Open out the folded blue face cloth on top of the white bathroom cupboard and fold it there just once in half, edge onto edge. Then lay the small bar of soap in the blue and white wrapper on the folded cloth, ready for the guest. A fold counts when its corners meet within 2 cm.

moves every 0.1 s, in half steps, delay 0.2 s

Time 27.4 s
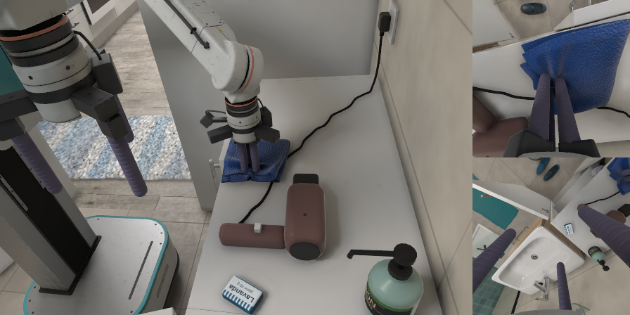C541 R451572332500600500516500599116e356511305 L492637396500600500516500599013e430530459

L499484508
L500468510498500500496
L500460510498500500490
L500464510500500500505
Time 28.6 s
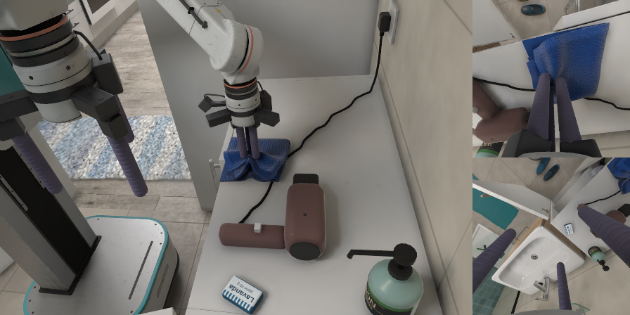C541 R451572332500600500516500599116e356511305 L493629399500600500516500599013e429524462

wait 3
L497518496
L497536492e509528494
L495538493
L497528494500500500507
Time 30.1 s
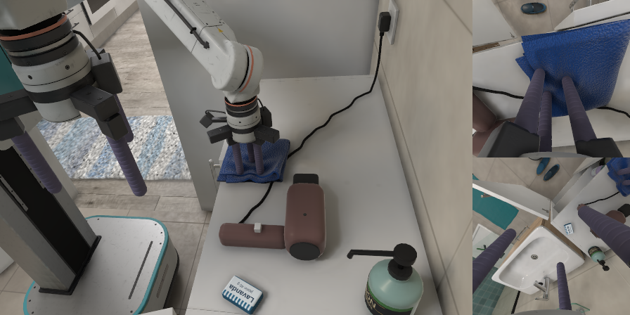C541 R451572332500600500516500599116e356511305 L492637396500600500516500599036e431530460

L498486498
L498486500
L498490502
hold
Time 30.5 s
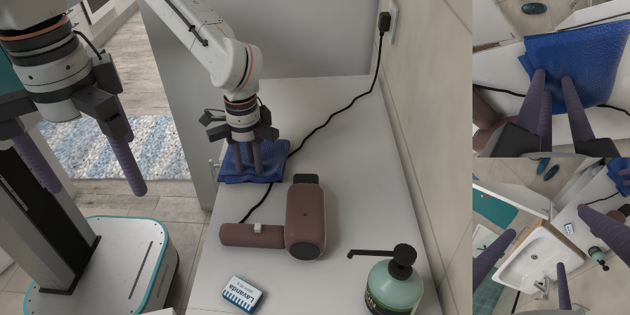C541 R451572332500600500516500599116e356511305 L492635395500600500516500599027e430530459

hold
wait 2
L500498500
hold
L498498502
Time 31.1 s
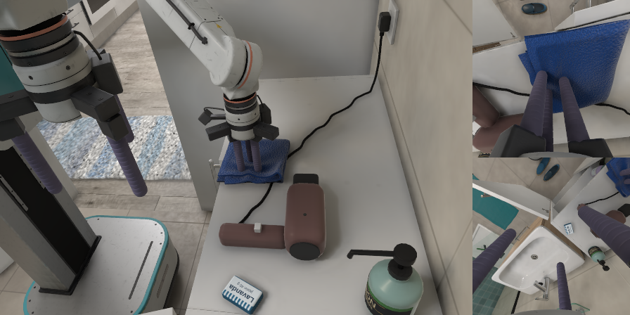C541 R451572332500600500516500599116e356511305 L492635395500600500516500599026e430529459

hold
L498500502
L498506500
L498510498
L498510498
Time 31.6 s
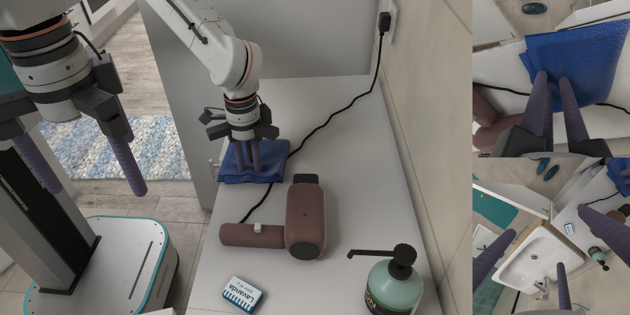C541 R451572332500600500516500599116e356511305 L492635395500600500516500599026e430529459

L498506500498502500495
L498502502
L499502504500500500490
L499500506
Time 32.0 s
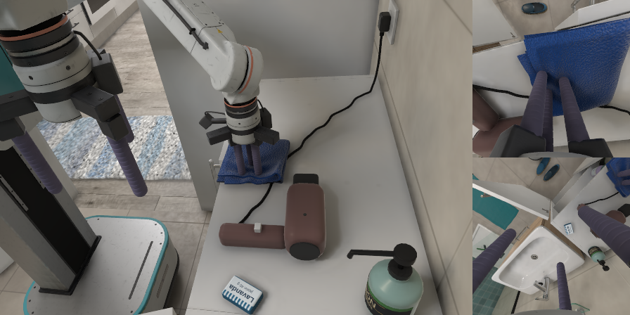C541 R451572332500600500516500599116e356511305 L492637394500600500517500599026e430530459

L499500506500500500495
hold
L499500504
L499500506
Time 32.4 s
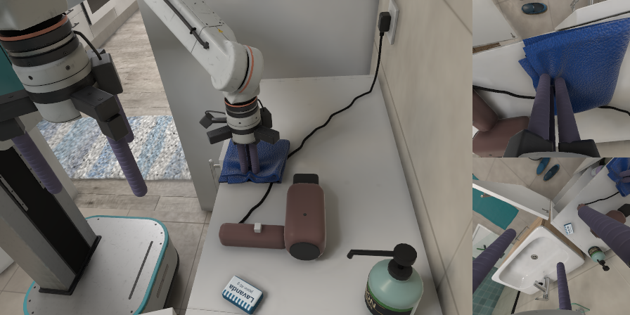C541 R451572332500600500516500599116e356511305 L492637395500600500517500599012e431530459

L499496506
L499484508
L500470510
L500460510
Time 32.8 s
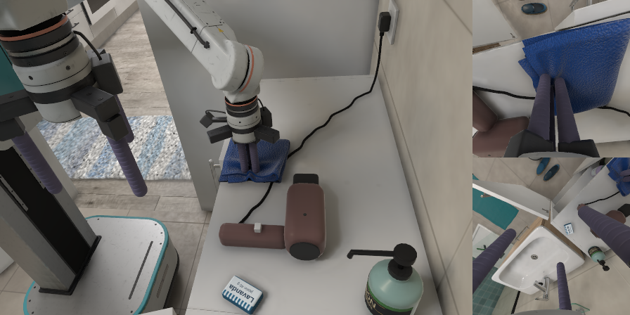C541 R451572332500600500516500599116e356511305 L492637396500600500517500599012e431530460

L500462510
L499478506
L498492502
hold
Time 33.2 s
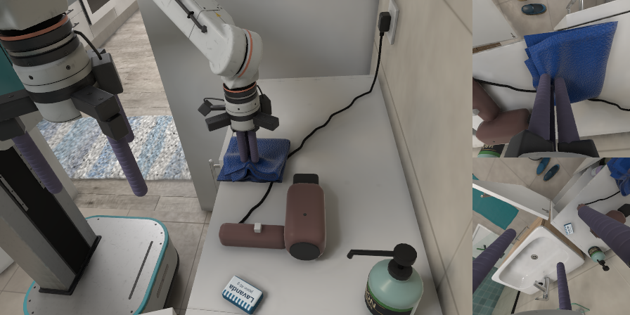C541 R451572332500600500516500599116e356511305 L492630398500600500517500599011e429525462

hold
L505462532500500500497
L512426563
L517414578e494444566
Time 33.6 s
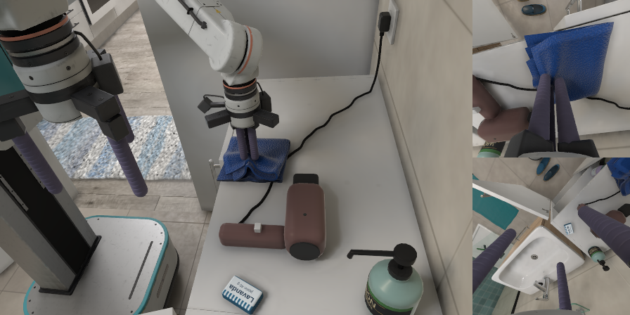C541 R451572332500600500516500599116e356511305 L492629398500600500517500599011e429525462

L516430585e497456567
L521456594500500500500e499468567
L523484602e501480567
L523508604e506492564
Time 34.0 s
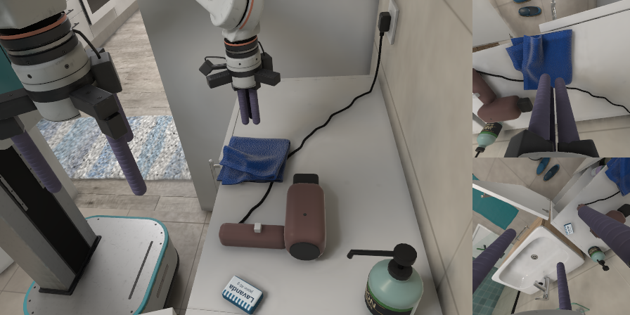C541 R451572332500600500516500599116e356510305 L496613413500600499517500599011e428513475

L522528596e511504557
L517542578e515514542
L511552557e515520528
L509560543e517524518
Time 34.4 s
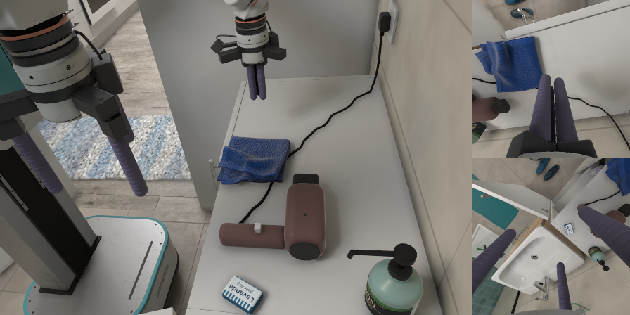C541 R451572332500600500516500599116e356511305 L501614435500600499517501599009e429511489

L506562536e518528513
L506564536e516530514
L505560534500500500531e516530512
L504536522e511520506
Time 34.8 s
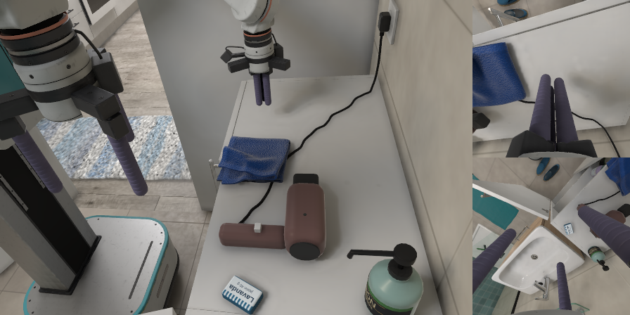C541 R451572332500600500516500599116e356511305 L503627446500600500517500599009e433516495

L504510514e505508505
L507500521e502504512
L512498535e501504520
L515484540e498498525
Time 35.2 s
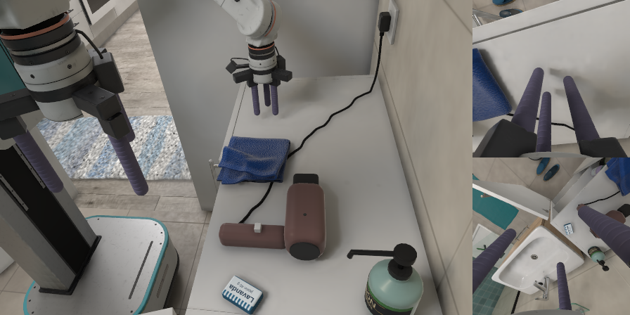C541 R451572332500600500516500599116e356511305 L505636451499600500517501599040e435520497

L512466535e492488524
L499446516500502500500e485474519
L479438497502508500510e476460514
L449458486502520500500
